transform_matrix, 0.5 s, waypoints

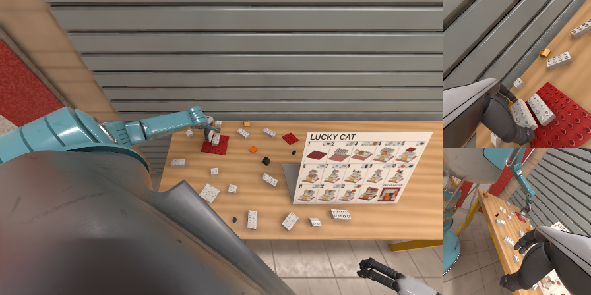R 343 -230 151, 3 17 -98, 17 97 17, 60, tips 15 10 125, 21 84 126, 4 85 125. L 449 492 58, 0 0 -100, -82 -57 0, 40, tips 15 -8 124, 15 -82 125, 6 -45 62. Base. Head 45 52. Camera 100 53 661, 43 43 -79, 71 -71 0
right matrix: -0.985 0.170 0.032 0.343 0.173 0.970 0.171 -0.230 -0.002 0.174 -0.985 0.151; gripper: 0.060; thumb: 0.015 0.010 0.125; index: 0.021 0.084 0.126; middle: 0.004 0.085 0.125
left matrix: 0.575 -0.818 -0.002 0.449 -0.818 -0.575 -0.004 0.492 0.002 0.004 -1.000 0.058; gripper: 0.040; thumb: 0.015 -0.008 0.124; index: 0.015 -0.082 0.125; middle: 0.006 -0.045 0.062
base: 0.000 0.000 0.000
head: 0.786 0.908

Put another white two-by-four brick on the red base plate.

right matrix: -0.985 0.170 0.032 0.343 0.173 0.970 0.170 -0.229 -0.002 0.173 -0.985 0.152; thumb: 0.015 0.009 0.125
left matrix: 0.582 -0.813 -0.002 0.453 -0.813 -0.582 -0.003 0.492 0.002 0.003 -1.000 0.047; gripper: 0.025; thumb: 0.015 -0.019 0.123; index: 0.015 -0.072 0.124
